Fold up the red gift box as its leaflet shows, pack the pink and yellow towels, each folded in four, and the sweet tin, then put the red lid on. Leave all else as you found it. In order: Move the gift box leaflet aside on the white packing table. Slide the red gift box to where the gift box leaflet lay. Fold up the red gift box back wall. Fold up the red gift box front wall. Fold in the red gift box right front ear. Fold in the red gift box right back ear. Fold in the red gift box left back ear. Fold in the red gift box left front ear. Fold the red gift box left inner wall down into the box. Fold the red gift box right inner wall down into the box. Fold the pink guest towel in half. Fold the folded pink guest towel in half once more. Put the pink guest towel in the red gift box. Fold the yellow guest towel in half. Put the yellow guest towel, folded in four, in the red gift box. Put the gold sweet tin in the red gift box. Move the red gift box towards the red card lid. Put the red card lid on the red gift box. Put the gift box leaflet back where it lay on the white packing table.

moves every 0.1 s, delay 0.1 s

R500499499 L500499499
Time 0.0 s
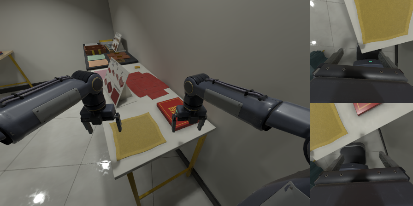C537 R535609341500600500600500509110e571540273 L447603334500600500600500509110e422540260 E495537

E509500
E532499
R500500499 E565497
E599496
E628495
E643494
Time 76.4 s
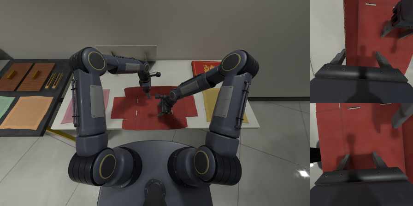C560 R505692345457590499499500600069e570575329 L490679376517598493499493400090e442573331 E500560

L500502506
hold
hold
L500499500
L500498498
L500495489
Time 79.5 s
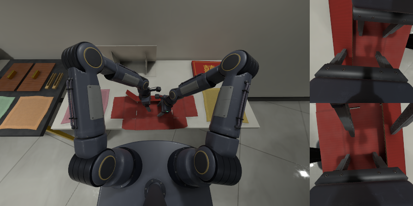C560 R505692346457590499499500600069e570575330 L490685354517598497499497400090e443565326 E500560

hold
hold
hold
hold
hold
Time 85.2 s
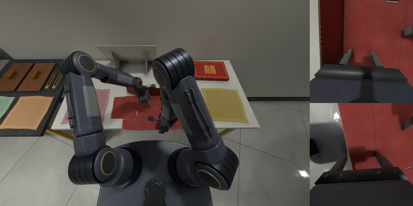C560 R507694320483596520503480598090e511560311 L490693364535594500501500400055e432578331 E500560

R501499501
hold
hold
hold
R500499504
R500499508
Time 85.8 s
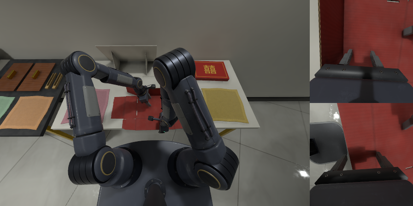C560 R508694321483596520503480598090e512560311 L490693364535594500501500400055e432578331 E500560

R501499510
R501499509
R500497507
R499495506
R499493505
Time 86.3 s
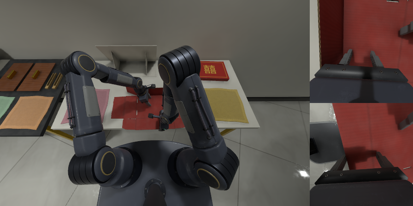C560 R508693324483597519502481598091e515559312 L490693364535594500501500400056e431578331 E500560

R499491505
R499490505
R499489505
R499489506
R499489507
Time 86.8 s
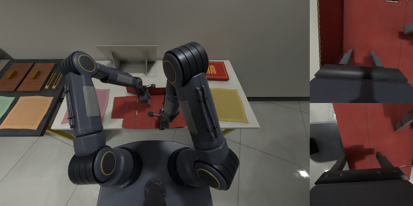C560 R508689325483597519502481598091e518555310 L490693365535594500501500400056e432578331 E500560

R499488508
R499488508
R499487509 L501510496
R499488510
R499488512
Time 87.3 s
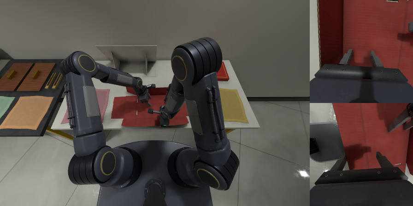C560 R508684327483597519502481598091e523550308 L490693365535594500501500400055e432578331 E500560

R499488513
R499489513
R499490514
R499492514
R500493514
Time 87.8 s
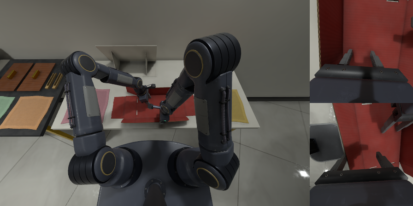C560 R508679331483597519502481598091e530546306 L490693365535594500501500400055e432578331 E500560

R500494513
R500494514
R500497515
R500499517
R500500518
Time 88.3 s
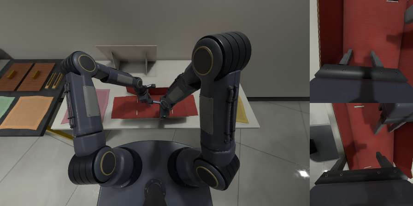C560 R508676337483597520503481598091e534545306 L490693365535594500501500400055e432578331 E500560

R500500519
R500500513
hold
hold
hold
R500499509
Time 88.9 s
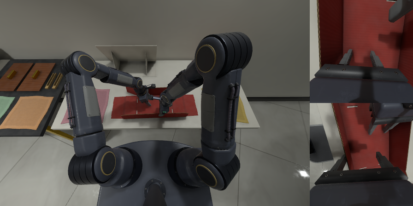C560 R508676343483597520503481598091e537547309 L490693365535594500501500400055e432578331 E500560

R500498516
R500500521
R500502520
R500505519
R500508518
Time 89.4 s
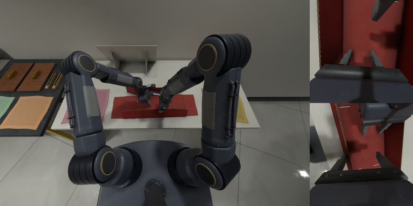C560 R507677350483597520503481598091e539549312 L490693364535594500501500400055e432578331 E500560

R500510517
R501510514
R501510511
R501510509
R501510508
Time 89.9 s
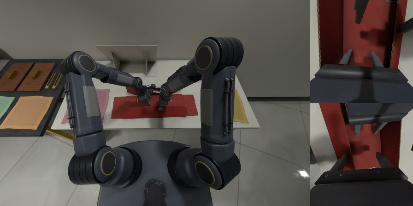C560 R507681356483597519503481598091e541554318 L490693365535594501501500400055e432578331 E500560

R501510508
hold
hold
hold
hold
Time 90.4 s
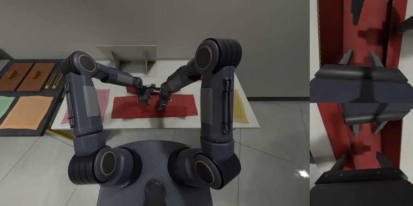C560 R507682358483597517503483598091e541556320 L490693365535594501501500400055e432578332 E500560

hold
hold
hold
hold
hold
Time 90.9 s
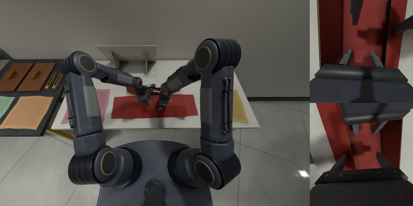C560 R507683358483597518503482598091e541557320 L490693365535594500501500400055e432578331 E500560

hold
hold
hold
hold
R501500501
R501495498
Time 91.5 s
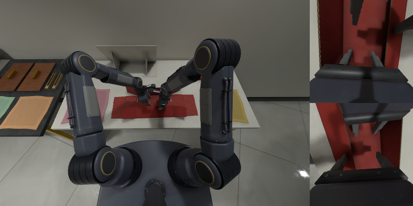C560 R507683358483597518503482598091e541557320 L490693365535594500501500400055e432578331 E500560

R501491494
R501488490
R501488485
R500489483
R500492482
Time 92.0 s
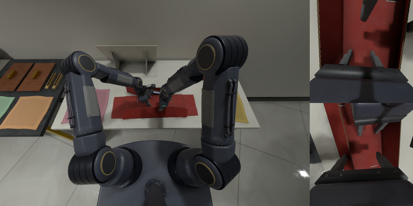C560 R508678353483596520503480598090e540552315 L490693364535594500501500400055e432578331 E500560

R500493480
R500496479
R500498478
R500500475
R501499474
